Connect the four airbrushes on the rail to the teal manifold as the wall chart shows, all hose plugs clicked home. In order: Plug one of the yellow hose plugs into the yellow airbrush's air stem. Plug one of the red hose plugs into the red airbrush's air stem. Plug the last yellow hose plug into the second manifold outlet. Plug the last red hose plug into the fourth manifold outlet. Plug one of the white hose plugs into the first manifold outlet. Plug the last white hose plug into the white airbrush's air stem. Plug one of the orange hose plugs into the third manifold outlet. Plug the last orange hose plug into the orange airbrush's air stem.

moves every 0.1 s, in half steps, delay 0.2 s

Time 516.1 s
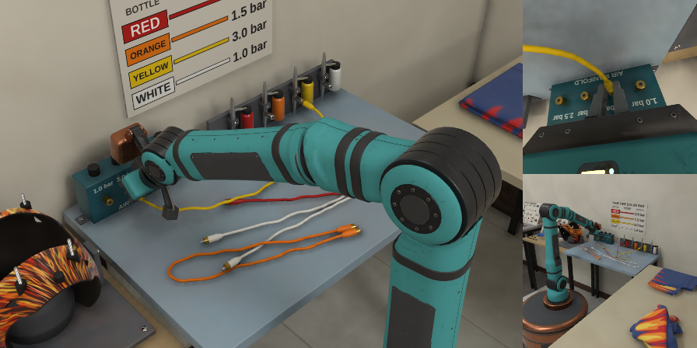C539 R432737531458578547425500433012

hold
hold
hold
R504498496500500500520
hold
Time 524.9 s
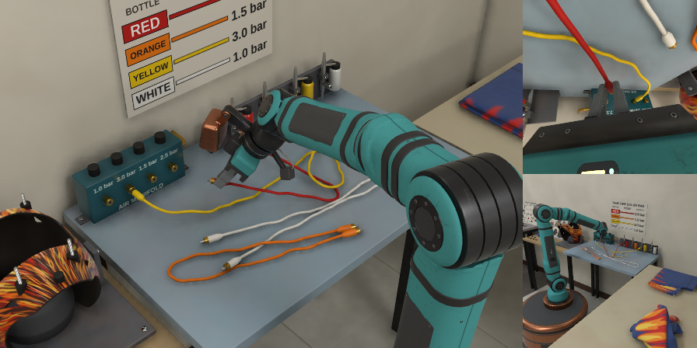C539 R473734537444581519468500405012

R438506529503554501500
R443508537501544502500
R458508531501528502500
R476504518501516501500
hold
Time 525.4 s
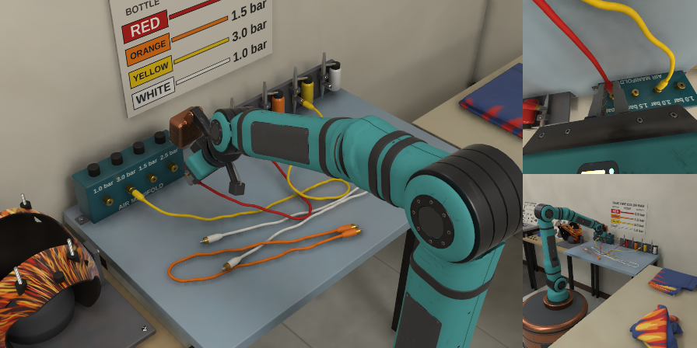C539 R459736542458581541430500428012

hold
hold
hold
R497498506497500497500
R494500513496500496500
R488500516494500497500
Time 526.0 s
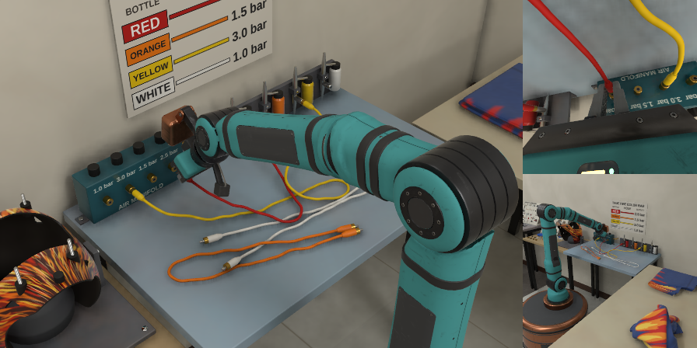C539 R456736545460580544426500433012

R488500516
R488498513
R488498513
R488498513
R487498515
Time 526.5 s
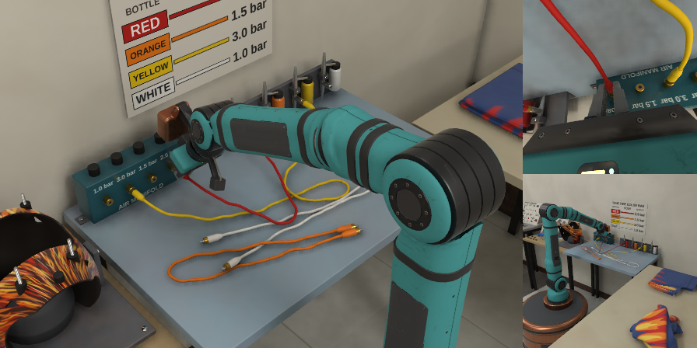C539 R454737548462582542426499433012

hold
hold
R500498500
R504498496
hold
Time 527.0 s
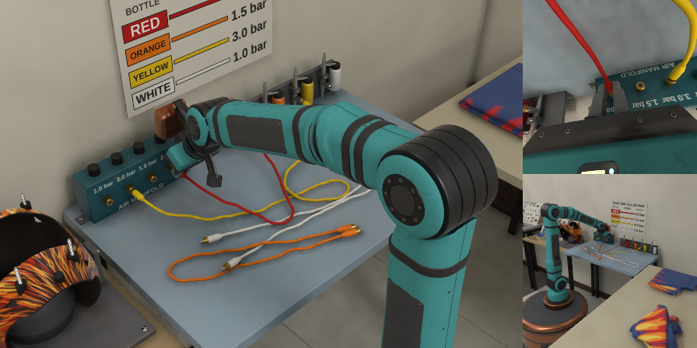C539 R452737549462583541426499433012

hold
R504496496
hold
hold
R504496496501500499520
hold
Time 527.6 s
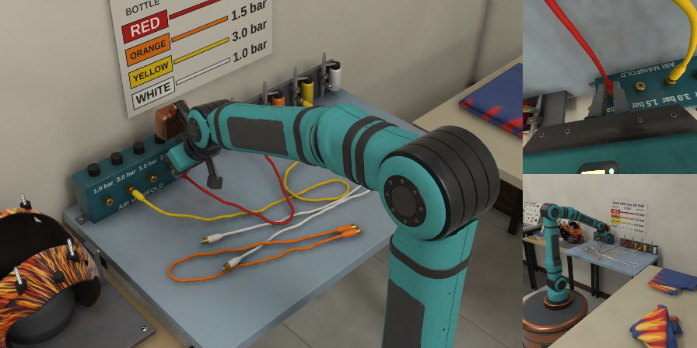C539 R452737549461582542426499433012

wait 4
R501498499
hold
hold
R505478494
R512456487500498500500
R524434468500484500500
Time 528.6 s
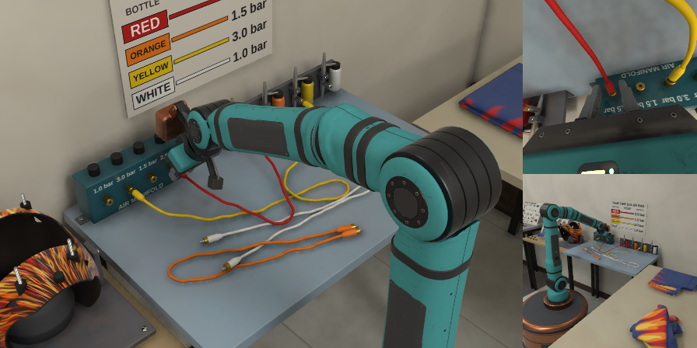C539 R453737548462582543426500433032

R534428447500466500500
R540446434500448500500
R543470426500436503500
R541488421501426504500
R545496416501418504500
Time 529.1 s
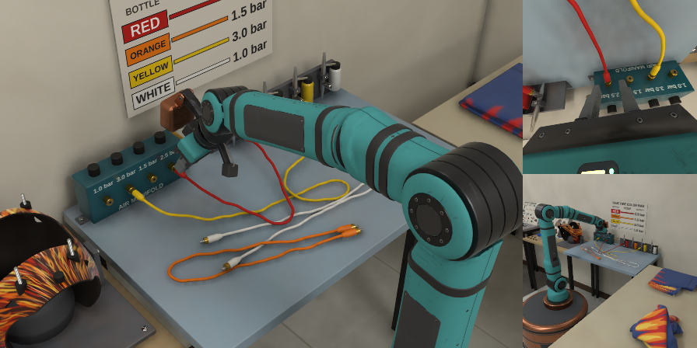C539 R458726541456582536437501422032

R548498409500412504500
R550500408499410503500
R549514407498410502500
R549534410498412502500
R540554426498428502500
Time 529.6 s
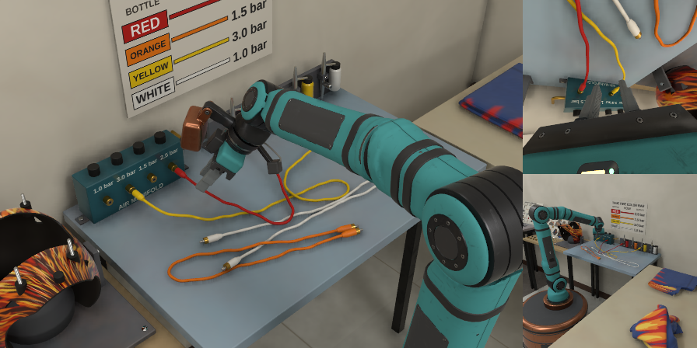C539 R468724523441581505492501400032

R528568448498450502500
R515562471496472499500
R507542486
R505520493498496499500
hold
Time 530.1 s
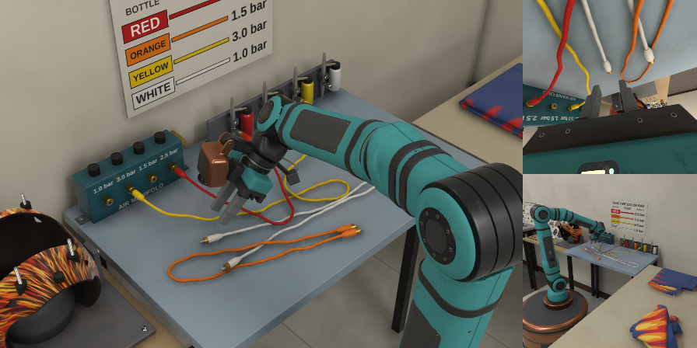C539 R475735509444580477539501408032

R501500498
hold
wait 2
R492508499
R482520496499502502500
R476534496
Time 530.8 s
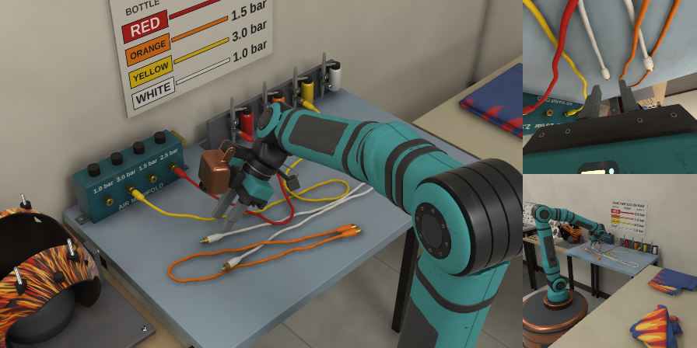C539 R475738508445580476540500408032

R476540496
R482540497
R490534498
R497520497
R501508498
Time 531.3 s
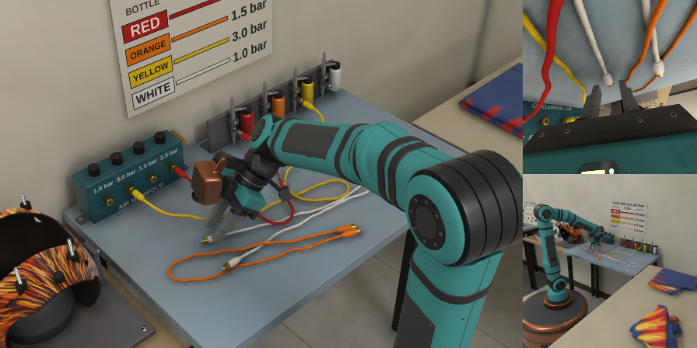C539 R471744508444579476540500408032

hold
R501500498500502500468
hold
R501498498
hold
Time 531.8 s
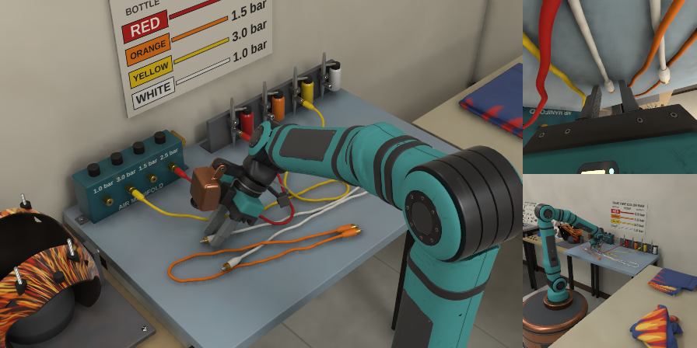C539 R471747508444579476539500408025

R503496499
R504486500
R506472500
R508454501
R510444502
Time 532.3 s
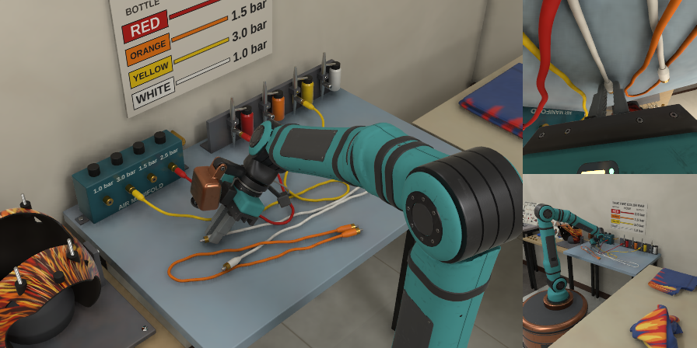C539 R471746508444579476539500408012

R509444504
R509454504
R506470500
R504484500
hold
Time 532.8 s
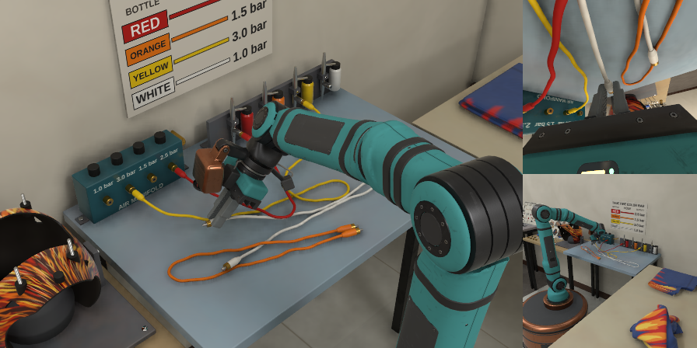C539 R473736509444579476539500408012

hold
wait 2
R484496498502512501500
R463492495502526501500
R432486492501548503500
R408484489501564503500
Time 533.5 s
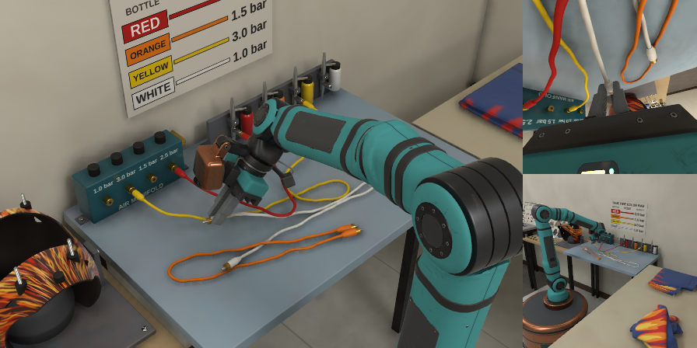C539 R472735509444579477537500407012

R395482490501576502500
R393484495502580502500
R404488500502576504500
R418492504502566506500
R428496506503558506500
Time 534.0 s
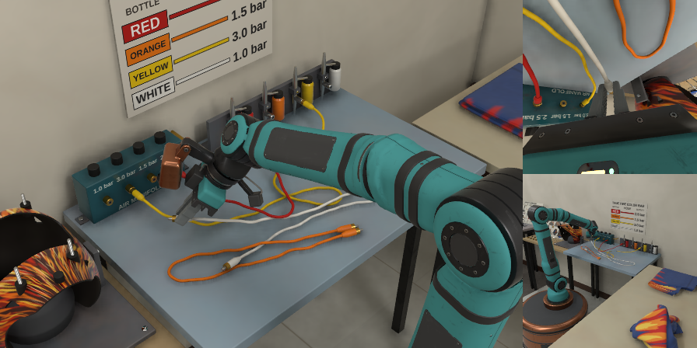C539 R454733508440580504493500400012

R434500509501554504500
R435504515501552504500
R438506519502550504500
R438508525502546503500
R439510532501542502500
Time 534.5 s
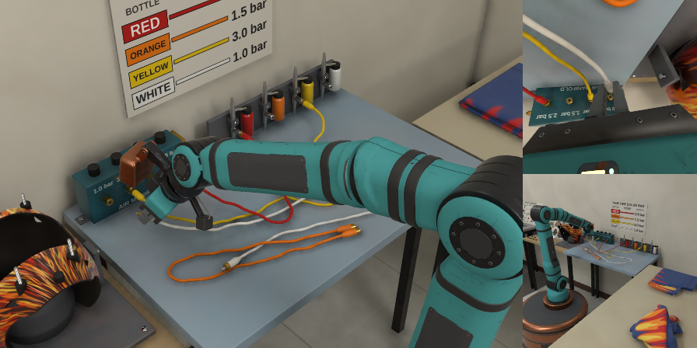C539 R438733510447579531450500414012

R443514538501536502500
R460510530501524501500
R480504517
R495498506
R501498501500502500500
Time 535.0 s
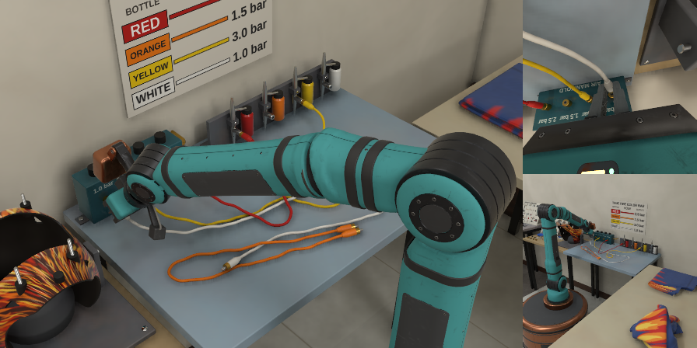C539 R425737517457578546427500432012

hold
hold
hold
hold
hold
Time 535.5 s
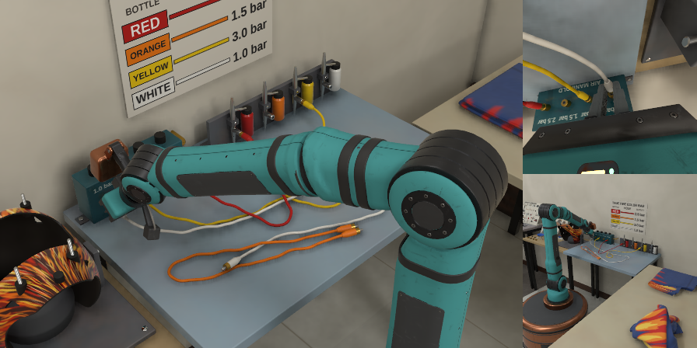C539 R424737517458578547426500433012

hold
R503498500
hold
hold
hold
hold
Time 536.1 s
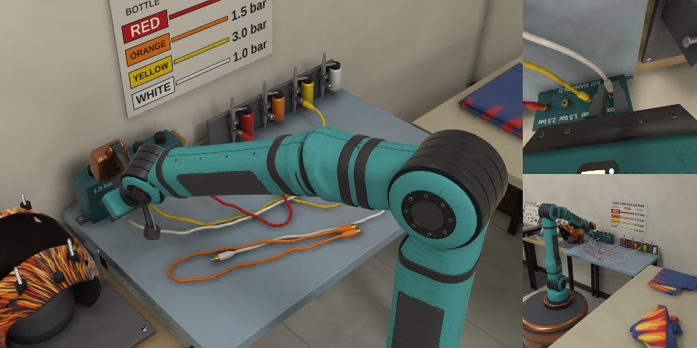C539 R425737518458578547426500433012

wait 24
R496498507497500497500
R492498515496500496500
R488498519
R488496516
R488496513
R489496512
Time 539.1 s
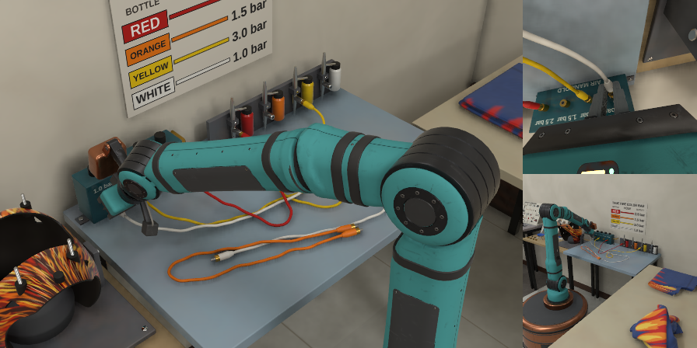C539 R423737520459580545426500433012

R488496513
R487498515
hold
R492498509
R499498501
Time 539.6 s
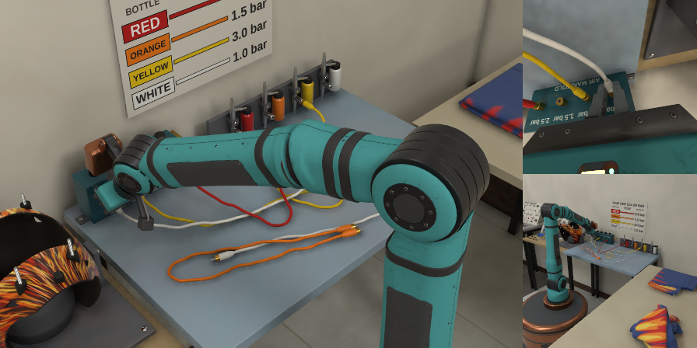C539 R421737522460580544426500433012

R503498497
R504498496
hold
hold
R504496496497500500520
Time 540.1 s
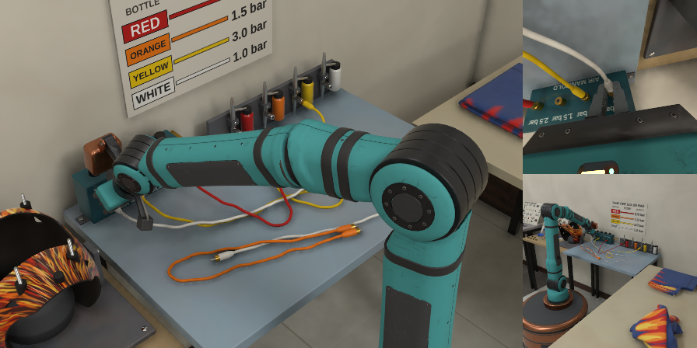C539 R421737522460580545426500433012

hold
R503496497
hold
hold
hold
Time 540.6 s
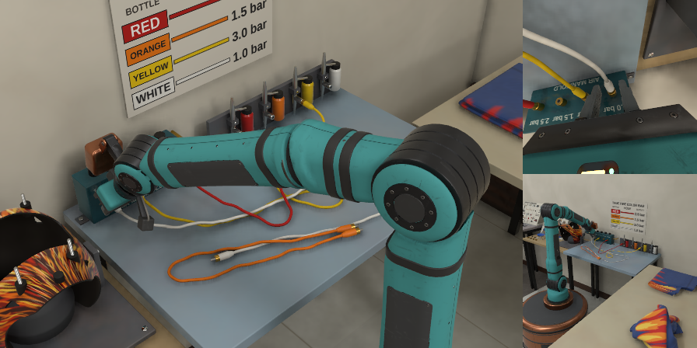C539 R421737522459580544426499433032

hold
R505476494501500499493
R514452488501498499500
R540428474503484500500
R566424463500468500500
R582442460500454500500
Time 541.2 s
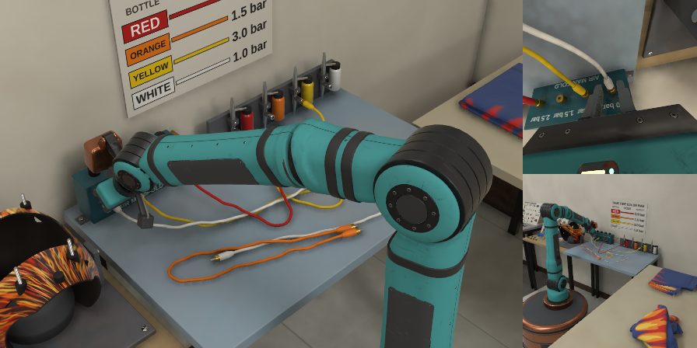C539 R422734521460580545426500433025

R587468461500448500500
R586490466500444500500
R590498464500440500500
R594498462500436500500
R598496459500432500500
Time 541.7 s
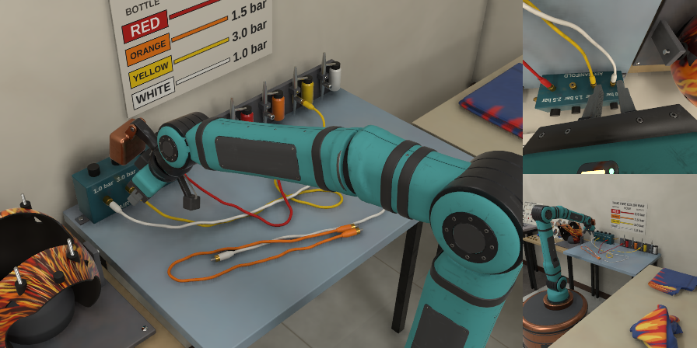C539 R438724513448580530450501413025

R611498453500424500500
R626502449500416500500
R632520445500412500500
R628542448498414500500
R598562459498432498500
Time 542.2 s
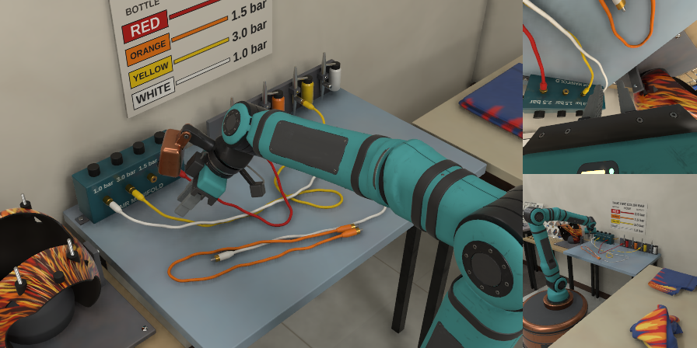C539 R460724504440580501500501400025

R565572474497456497500
R533560487499478497500
R514538493
R506516496499496497500
hold
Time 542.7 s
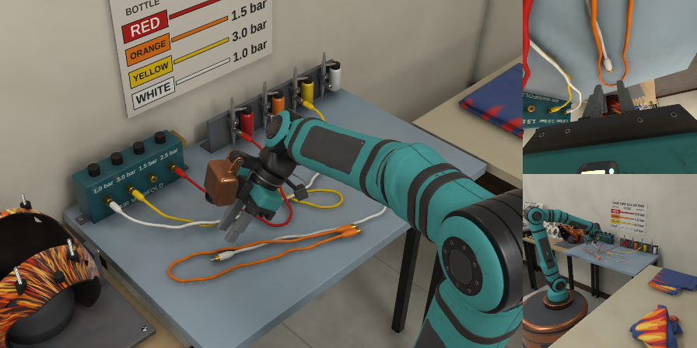C539 R479735497445579474543501410025

hold
hold
R486506493500502500494
R470516485500504500500
R458526477500506500500
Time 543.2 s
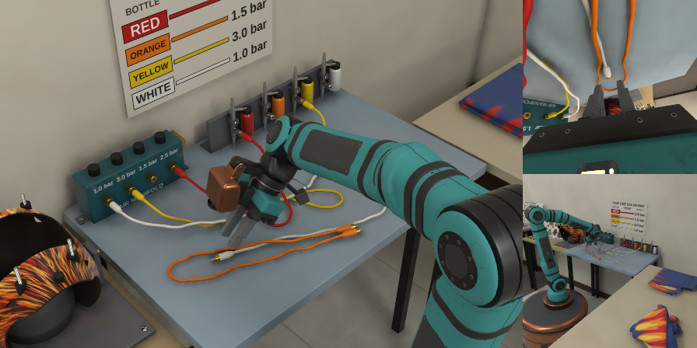C539 R480738496446580473545500411025

R454530475500508500500
R463532480
R475530486
R490526493
R501518498
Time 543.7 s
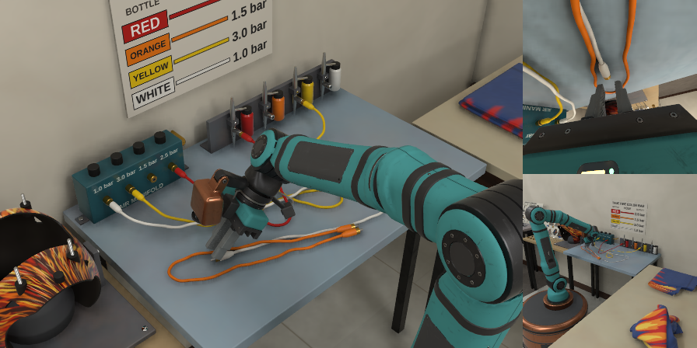C539 R472743493445580475541500409019

R513510506
R526504510
R535500514
R536498514500500500481
R526498511
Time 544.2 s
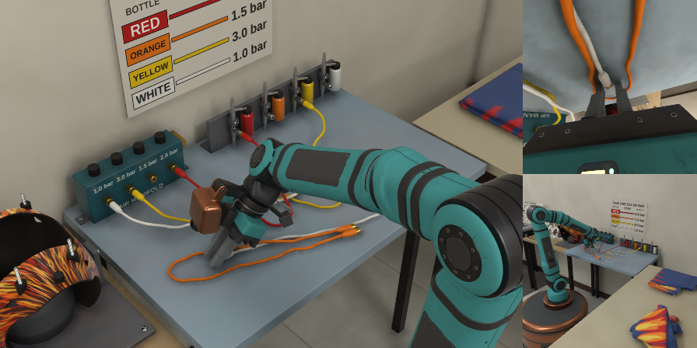C539 R472747493445580475541500409019

R513496506
R505486502
R505472502
R508454501
R512444503
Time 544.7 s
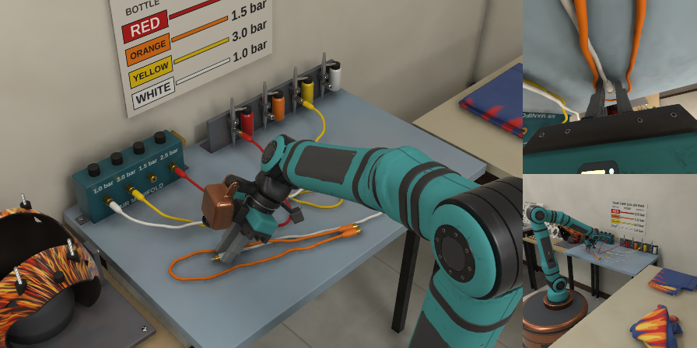C539 R477747495445580475541500409019

R512446503
R510454502
R506470501
hold
hold
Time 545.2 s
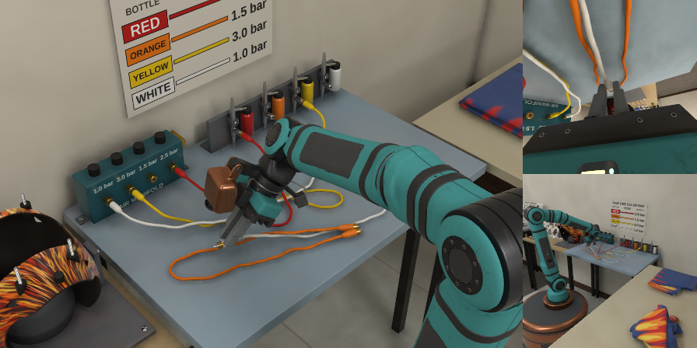C539 R479737496445580476541500409013

hold
R505488518500506500500
R513476539500514500500
R523458571500526500500
R534444596500534500500
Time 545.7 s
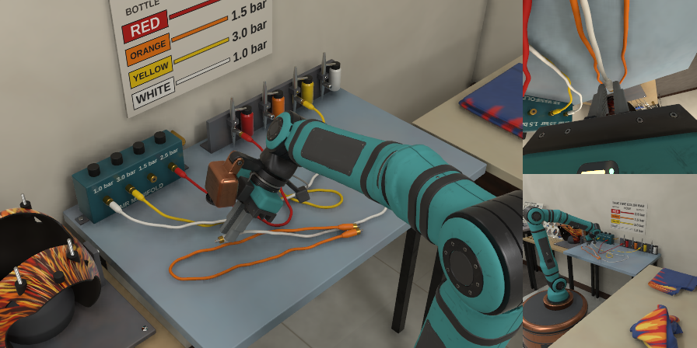C539 R480734498445580476539500408013

R542436618502542501500
R549436628502546501500
R557442633502548500500
R563450636502548500500
R572458635502548500500
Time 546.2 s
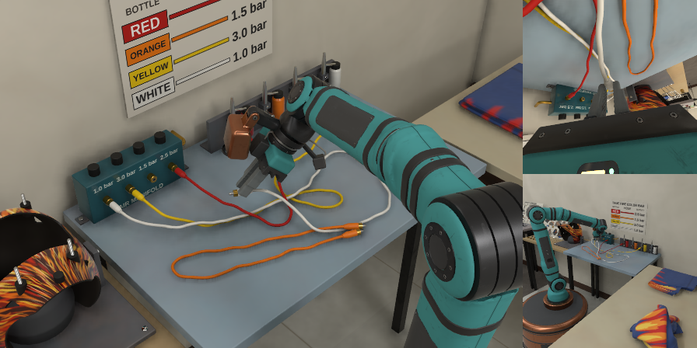C539 R488723520440579492513500401013

R577468636502546500500
R585478632502546500500
R588488630502544500500
R593496629502544500500
R595502628502542500500
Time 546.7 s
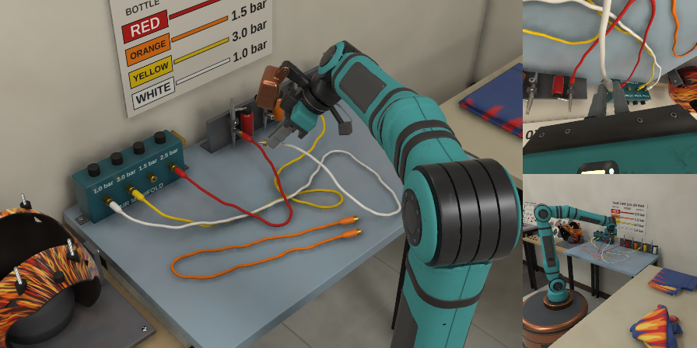C539 R504715550440579513478499402013

R596508627502540499500
R595510626502538499500
R594514626502536499500
R592520625502534499500
R590526626502532499500
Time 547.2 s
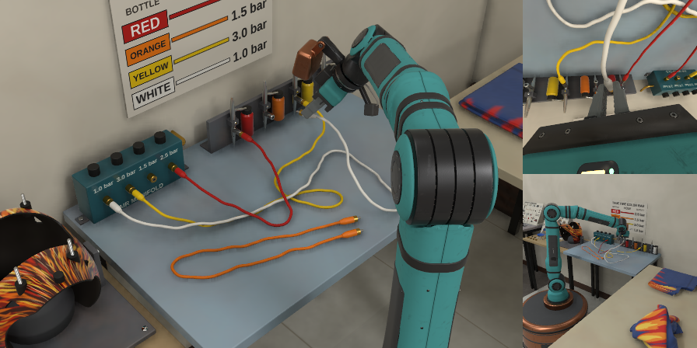C539 R524717577446579530451499413013

R588530624502530499500
R585534624502528499500
R581540622502524499500
R561546617503520500500
R538552607503516500500
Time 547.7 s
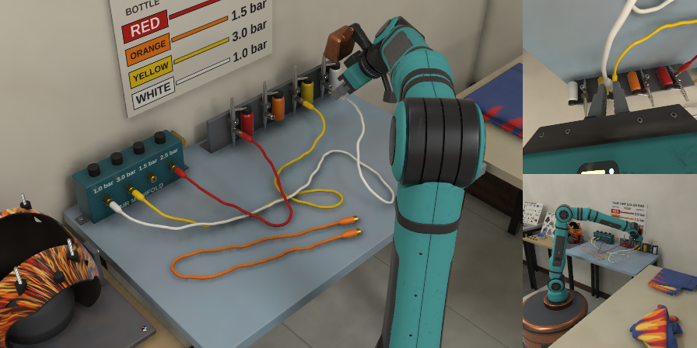C539 R543723605454579541432499426013

R507554589
R488548568501506499500
R482534543
R487516520
R495504506
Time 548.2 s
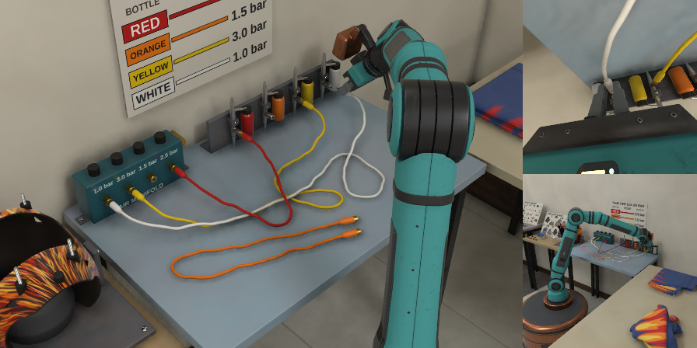C539 R548734625458579545426499433013

hold
hold
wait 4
R498496496
hold
hold
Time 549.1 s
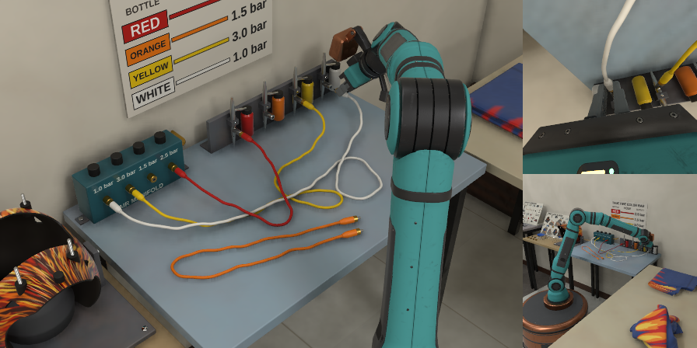C539 R547736627459579546426500433013

R498496496
hold
hold
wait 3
R497496503499500499500
R495496509497500497500
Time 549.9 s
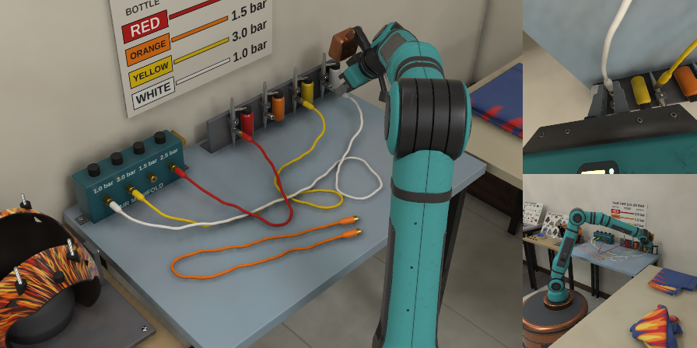C539 R547736627459579546426500433013

R491498513
R488498513
R486496512
R486494512501500499500
R486496512
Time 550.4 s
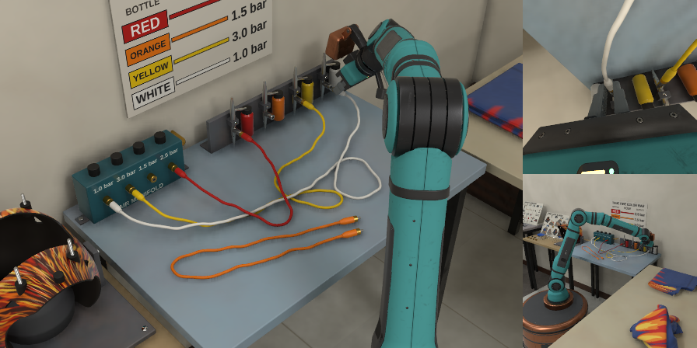C539 R545736629460580545426500433013

R486496512
hold
hold
R500498500
R505498494
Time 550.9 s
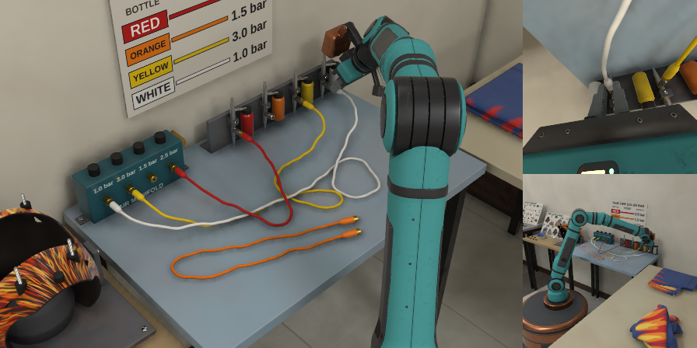C539 R544736631461581544426500433013

hold
hold
R503496494
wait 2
R503496494497500500519
hold
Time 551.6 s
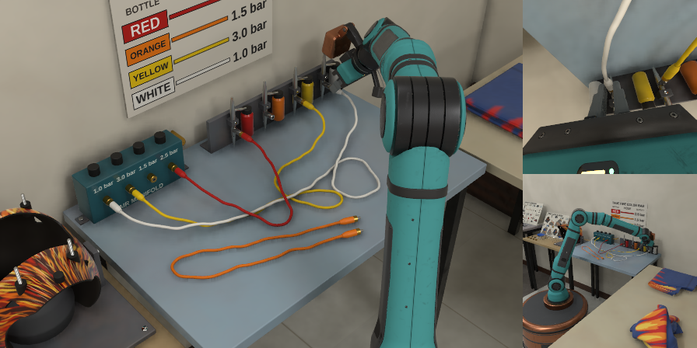C539 R544736631460580545426500433013

hold
hold
hold
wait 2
R504478493
R506454487503502500500
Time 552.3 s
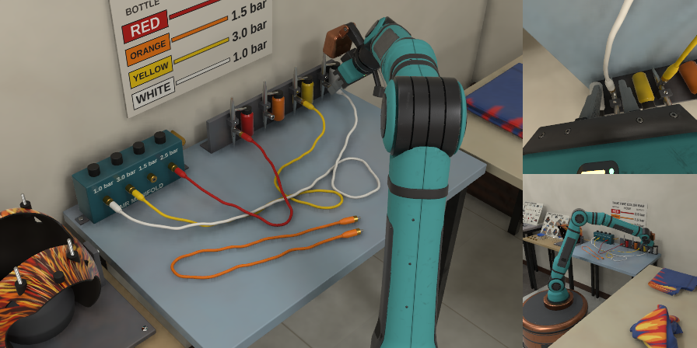C539 R544736631460580544426500433032

R511424467503510500500
R512410444501520499500
R508428409500542500500
R500458382500560500500
R495484369500570500500
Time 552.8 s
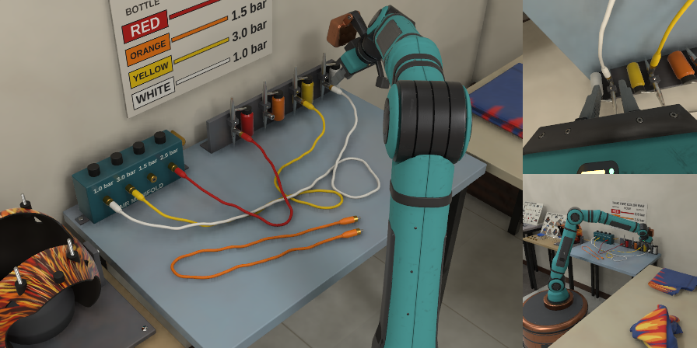C539 R546724624464580548421500439032

R493494370500570500500
R495498376500568500500
R493498381500564500500
R493496384500564500500
R494496385500564500500
